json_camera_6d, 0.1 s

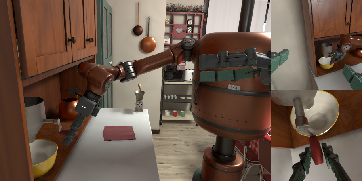R -262 187 766, -49 87 10, 0 -12 99, 31. L 137 -42 412, -95 3 32, 32 10 94, 138. Camera 568, 3 -97 -25
{"right": {"position": [-0.262, 0.187, 0.766], "rotation": [-0.872, -0.487, -0.053, 0.005, -0.116, 0.993], "gripper": 0.031}, "left": {"position": [0.137, -0.042, 0.412], "rotation": [0.006, -0.994, 0.107, 0.322, 0.103, 0.941], "gripper": 0.138}}

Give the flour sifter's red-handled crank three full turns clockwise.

{"right": {"position": [-0.265, 0.191, 0.766], "rotation": [-0.870, -0.490, -0.051, 0.003, -0.109, 0.994], "gripper": 0.021}, "left": {"position": [0.137, -0.042, 0.412], "rotation": [0.007, -0.994, 0.107, 0.323, 0.103, 0.941], "gripper": 0.138}}
